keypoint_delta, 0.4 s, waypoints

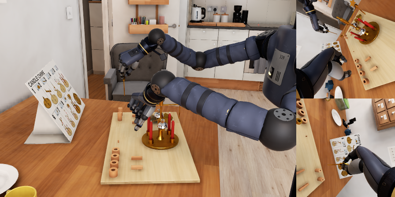R -103 343 1205, -33 88 34, -80 -7 -60, 0, tips 15 40 124, 17 54 125, 6 45 63, -10 43 56, -22 42 51. L -32 407 860, -43 90 3, 7 7 -100, 19, tips 15 -23 125, 15 -70 126, 7 -43 74, -10 -40 66, -21 -39 60. Base. Camera 592, 0 35 94, 100 -1 0

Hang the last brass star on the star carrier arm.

R547455459465500463479500451t501509497i501491497m500500500r500500500l500500500 L500500500500500504501500495t500500500i500500500m500500500r500500500l500500500 B500500500
